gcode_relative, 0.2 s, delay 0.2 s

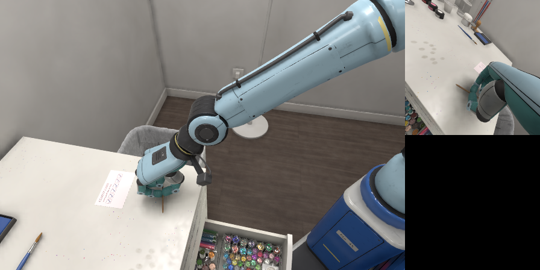R 579 612 777, 0 0 -100, 42 91 0, 0, tips 21 47 127, 23 62 129, 7 52 84, -12 48 75, -25 46 68. Camera 268 669 1336, 57 -34 -75, -53 -85 -3

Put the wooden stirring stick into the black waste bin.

G91 G1 X-0.1 Y-0.1 Z1.4
M100 (middle) 0.1 0.1 -2.6
M100 (ring) 0.1 0.9 -2.1
M100 (little) -0.9 0.7 -2.0
